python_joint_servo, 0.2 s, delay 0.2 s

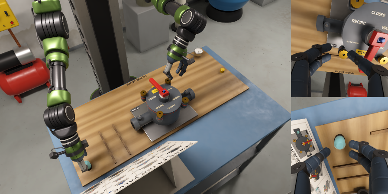R joints 20 26 50 14 -38 158, 638 -410 87, -1 0 -100, -99 11 1, 36, tips 0 -27 145, 12 26 147, -12 26 146. L joints -7 10 91 41 -88 105, 545 85 200, 5 -4 -100, 10 -99 5, 32, tips 0 25 145, 12 -24 147, -12 -24 147. Torso joints 811. Base. Camera 1060 -338 903, -54 28 -79, 52 86 -5
right.servo_j([0.355, 0.448, 0.881, 0.252, -0.666, 2.751])
right.gripper.move(0.036)
right.move_thumb(0.000, -0.027, 0.145)
right.move_index(0.012, 0.026, 0.147)
right.move_middle(-0.012, 0.026, 0.146)
left.servo_j([-0.124, 0.175, 1.596, 0.712, -1.528, 1.839])
left.gripper.move(0.032)
left.move_thumb(0.000, 0.025, 0.145)
left.move_index(0.012, -0.024, 0.147)
left.move_middle(-0.012, -0.024, 0.147)
torso.move(0.811)
base.move(0.000, 0.000, 0.000)

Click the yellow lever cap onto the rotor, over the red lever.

right.servo_j([0.355, 0.448, 0.880, 0.251, -0.665, 2.752])
right.gripper.move(0.037)
right.move_index(0.012, 0.027, 0.147)
right.move_middle(-0.012, 0.026, 0.147)
left.servo_j([0.104, 0.140, 1.526, 0.715, -1.515, 1.722])
left.move_index(0.012, -0.023, 0.147)
left.move_middle(-0.012, -0.023, 0.147)
